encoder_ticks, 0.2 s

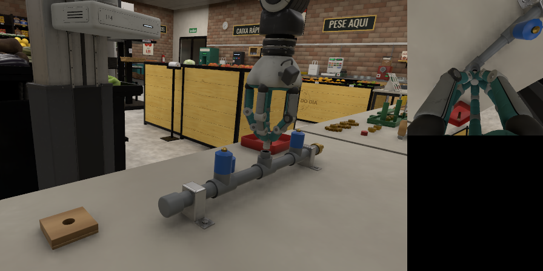R joints 14 73 54 0 53 -168, 737 -167 115, 0 0 -100, -90 43 0, 11, tips 0 -14 147, 12 -4 147, 7 10 147, -8 11 146, -14 -5 147. Torso joints 823. Camera 874 -692 243, -46 85 -26, 87 49 6
2207,2873,2665,2050,2655,133,11,0,-14,147,12,-4,147,7,10,147,-8,11,146,-14,-5,147,823

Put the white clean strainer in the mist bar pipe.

2207,2884,2658,2050,2650,133,0,0,-6,142,1,-1,141,0,0,140,-3,4,141,-3,-2,141,823
